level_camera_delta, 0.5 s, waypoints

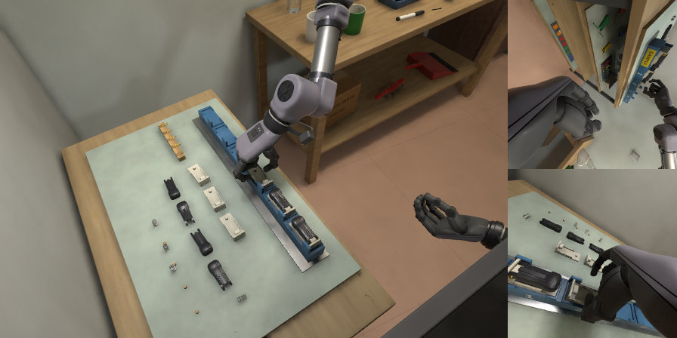R -26 627 477, 1 100 -5, -94 -1 -33, 20, tips 15 22 108, 23 70 110, 5 44 72, -11 40 64, -27 38 58. L 371 666 413, -60 -40 69, 51 -86 -6, 10, tips 15 -34 124, 22 -59 125, 5 -59 125, -12 -60 122, -31 -61 110. Base. Camera 707, -4 78 62, 100 5 0

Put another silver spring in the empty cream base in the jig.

R378499378503497501492t500507500i499494500m500500503r500500502l501500502 L500500499500500500499t500500500i500500499m500501499r500500500l500499500 B500500500
